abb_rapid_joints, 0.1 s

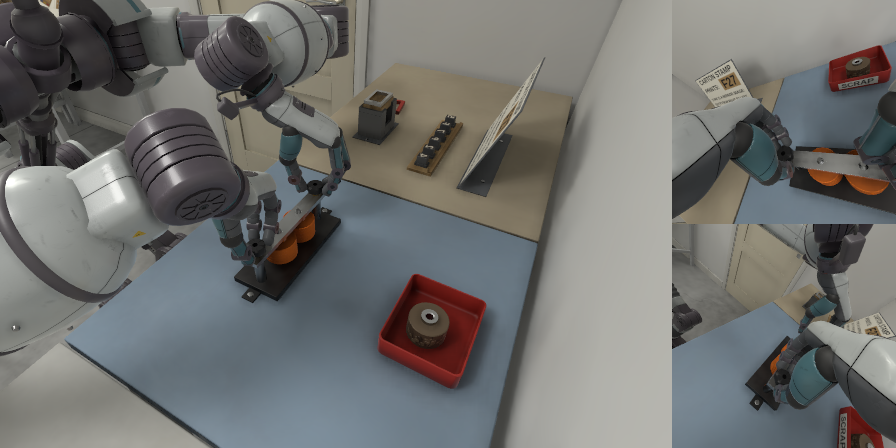R joints 116 43 -64 99 112 -84 -46, 705 -94 948, 1 1 -100, -22 98 1, 27, tips 22 35 153, 34 82 155, 9 82 155. L joints 126 37 -78 120 60 -113 105, 702 88 946, 0 -1 -100, -84 -54 1, 26, tips 20 -35 153, 34 -81 155, 9 -81 154. Torso joints 270. Base. Camera 1019 -399 1373, -36 65 -67, 87 49 0
T_ROB_R: MoveAbsJ [115.9,43.2,-63.8,98.9,112.4,-83.7,-46.4], vmax, fine, tool0;
T_ROB_R: g_MoveTo 26.7;
T_ROB_R: Set_thumb [21.5,35.3,153.1];
T_ROB_R: Set_index [34.1,82.3,155.2];
T_ROB_R: Set_middle [9.4,82.4,154.9];
T_ROB_L: MoveAbsJ [126.5,37.3,-77.6,119.7,59.8,-113.1,104.9], vmax, fine, tool0;
T_ROB_L: g_MoveTo 26.2;
T_ROB_L: Set_thumb [20.5,-34.7,153.2];
T_ROB_L: Set_index [33.7,-81.2,154.8];
T_ROB_L: Set_middle [9.1,-81.4,154.1];
Set_torso [270.3];
Set_base [0.0,0.0,0.0];

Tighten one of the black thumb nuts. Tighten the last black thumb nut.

T_ROB_R: MoveAbsJ [115.9,41.4,-63.7,96.3,114.7,-87.7,-53.1], vmax, fine, tool0;
T_ROB_R: g_MoveTo 23.2;
T_ROB_R: Set_thumb [21.4,36.2,153.0];
T_ROB_R: Set_index [33.9,77.7,154.7];
T_ROB_R: Set_middle [9.4,80.9,154.3];
T_ROB_L: MoveAbsJ [130.5,35.7,-82.8,118.1,63.1,-114.9,112.9], vmax, fine, tool0;
T_ROB_L: g_MoveTo 10.8;
T_ROB_L: Set_thumb [21.6,-37.7,152.7];
T_ROB_L: Set_index [33.7,-78.0,154.7];
T_ROB_L: Set_middle [9.1,-79.5,153.6];
Set_torso [272.1];
Set_base [0.1,0.1,0.0];
